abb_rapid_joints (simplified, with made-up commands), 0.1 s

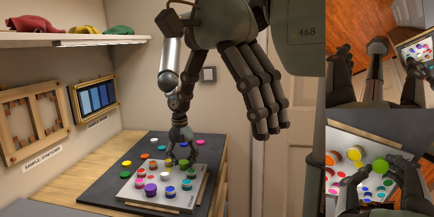R joints 30 93 -81 127 -44 -25 -32, 228 -423 928, 0 1 -100, -82 57 1, 38, tips 0 -26 144, 23 22 146, 0 29 147, -23 22 146. L joints 125 6 -110 96 -70 33 -90, 485 -24 1264, 0 0 -100, 0 -100 0, 126, tips 0 76 145, 23 -74 147, 0 -74 147, -23 -74 147. Torso joints 920. Base. Camera 724 174 1357, -56 -79 -27, -80 60 -9
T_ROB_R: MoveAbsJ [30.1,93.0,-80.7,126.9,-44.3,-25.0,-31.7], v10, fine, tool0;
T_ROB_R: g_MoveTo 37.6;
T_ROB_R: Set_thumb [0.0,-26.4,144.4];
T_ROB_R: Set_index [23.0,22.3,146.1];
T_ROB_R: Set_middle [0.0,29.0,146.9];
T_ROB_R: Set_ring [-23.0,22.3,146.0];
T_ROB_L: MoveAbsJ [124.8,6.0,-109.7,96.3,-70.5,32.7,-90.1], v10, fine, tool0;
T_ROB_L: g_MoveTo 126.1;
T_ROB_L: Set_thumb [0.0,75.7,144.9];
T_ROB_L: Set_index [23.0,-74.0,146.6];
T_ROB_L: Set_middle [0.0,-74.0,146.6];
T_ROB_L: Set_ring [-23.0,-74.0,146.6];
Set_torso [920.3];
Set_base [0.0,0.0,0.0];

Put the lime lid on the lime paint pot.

T_ROB_R: MoveAbsJ [30.2,93.1,-80.6,127.0,-44.5,-24.9,-31.6], v10, fine, tool0;
T_ROB_R: g_MoveTo 38.1;
T_ROB_R: Set_thumb [0.0,-25.6,143.8];
T_ROB_R: Set_index [23.0,22.8,146.1];
T_ROB_R: Set_middle [0.0,29.8,146.8];
T_ROB_R: Set_ring [-23.0,22.8,146.0];
